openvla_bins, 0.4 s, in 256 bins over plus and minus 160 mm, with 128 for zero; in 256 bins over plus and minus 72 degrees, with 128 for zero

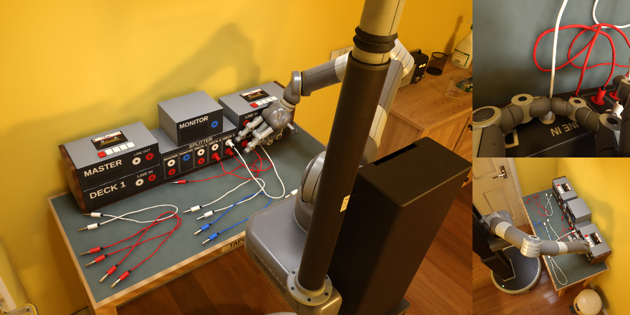R 90 -52 1561, -48 73 48, -69 2 -72, 0, tips 0 -12 157, 30 95 176, 0 7 159, -30 95 176. Camera 996, 4 -78 -63

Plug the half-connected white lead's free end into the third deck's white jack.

132 126 124 128 128 128 34 128 117 130 128 148 114 128 144 131 128 148 116
